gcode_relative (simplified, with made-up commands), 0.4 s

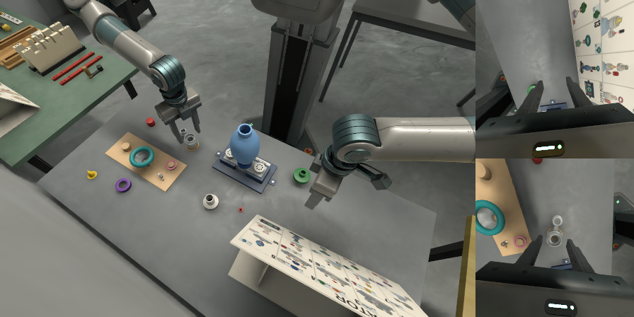R 452 -161 71, 0 0 -100, -94 34 0, 63. L 459 302 121, 0 0 -100, 100 0 0, 60. Base. Camera 767 260 713, -43 -29 -86, -53 85 -2

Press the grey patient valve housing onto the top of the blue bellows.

T1 G91 G1 X-0.6 Y0.2 Z-25.5
